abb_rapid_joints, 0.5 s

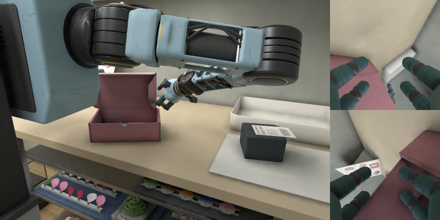R joints 75 73 -100 121 -68 10 -5, 483 -116 985, 48 76 -44, -68 1 -73, 34, tips 19 -25 131, 19 25 131, -19 29 132, -19 -29 132. L joints 89 80 -107 122 -69 21 5, 479 167 995, 46 -70 -55, 78 2 63, 43, tips 19 29 131, 19 -29 131, -19 -30 131, -19 29 131. Torso joints 725. Base. Camera -280 -494 1223, 85 40 -33, 43 -90 1
T_ROB_R: MoveAbsJ [75.4,72.9,-99.6,120.8,-68.3,10.5,-5.1], vmax, fine, tool0;
T_ROB_R: g_MoveTo 33.7;
T_ROB_R: Set_thumb [18.8,-24.9,131.2];
T_ROB_R: Set_index [18.6,25.1,131.1];
T_ROB_R: Set_middle [-18.6,29.3,132.0];
T_ROB_R: Set_ring [-18.6,-29.3,131.6];
T_ROB_L: MoveAbsJ [88.9,79.9,-107.4,122.0,-69.1,21.4,4.7], vmax, fine, tool0;
T_ROB_L: g_MoveTo 42.6;
T_ROB_L: Set_thumb [18.8,29.5,131.0];
T_ROB_L: Set_index [18.6,-29.4,131.2];
T_ROB_L: Set_middle [-18.6,-29.7,131.2];
T_ROB_L: Set_ring [-18.6,29.2,131.2];
Set_torso [725.3];
Set_base [0.0,0.0,0.0];

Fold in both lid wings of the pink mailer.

T_ROB_R: MoveAbsJ [72.6,80.9,-88.9,117.6,-60.0,28.5,-13.5], vmax, fine, tool0;
T_ROB_R: g_MoveTo 33.8;
T_ROB_R: Set_thumb [18.8,-24.5,131.4];
T_ROB_R: Set_index [18.6,24.6,131.2];
T_ROB_R: Set_middle [-18.6,25.3,131.0];
T_ROB_R: Set_ring [-18.6,-25.3,131.6];
T_ROB_L: MoveAbsJ [92.1,75.1,-101.7,106.0,-50.5,48.6,4.0], vmax, fine, tool0;
T_ROB_L: g_MoveTo 42.5;
T_ROB_L: Set_index [18.6,-29.4,131.1];
T_ROB_L: Set_middle [-18.6,-29.9,131.2];
T_ROB_L: Set_ring [-18.6,29.3,131.1];
Set_base [0.0,-0.1,0.0];
